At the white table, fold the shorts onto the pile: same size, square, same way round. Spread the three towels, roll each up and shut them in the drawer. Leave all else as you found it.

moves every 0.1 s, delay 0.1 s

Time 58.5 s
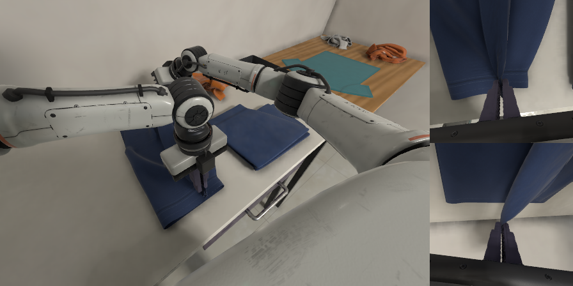C548 R440597399431562536436471429004e546553328 L491608302500600500579500561007e426527267 E471549

R514518510499500502500 L501506501
R514520511499500502500 L501505501
R514520511499500502500 L501504500
R512517509499500502500 L501503500
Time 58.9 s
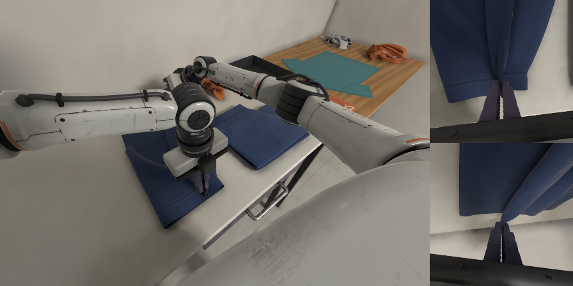C548 R447606404429561535437467429004e547559326 L492611303500600500579500561007e426528268 E471549

R509513508
R505507504
R501502501 L500500499
R500500501500501500500
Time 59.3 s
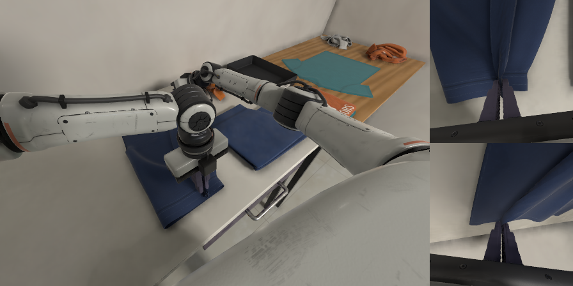C548 R449609406428561534438466429004e546561326 L492611303500600500579500561007e427529268 E471549

hold
hold
hold
R503501504500499500515 L504501502499500500513
R507502507500499500533 L507501504499500500531
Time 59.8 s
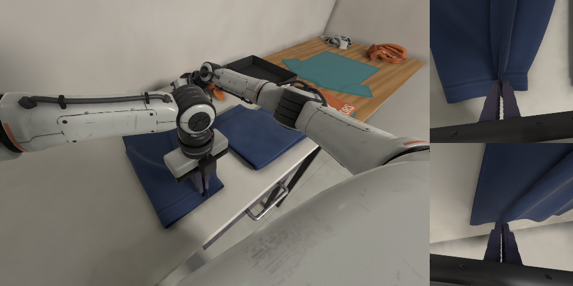C548 R450610406429561535437466430004e546561326 L492611303500600500579500561007e427529268 E471549

R509502507 L510500506
R510501506500500500540 L511499507500500500540
R510500504500500500520 L509499508500500500529e512499503
R509499503 L508499507e510498502
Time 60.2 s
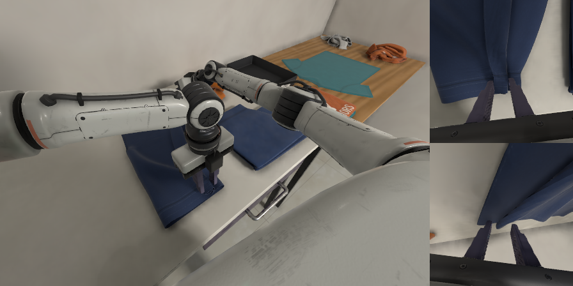C548 R453610408428561534438466429049e546561326 L496611305500600499579500561043e431530269 E471549

R509498503 L507497506
R510496503 L506495505
R510493502 L505493505
R509491500 L505492504
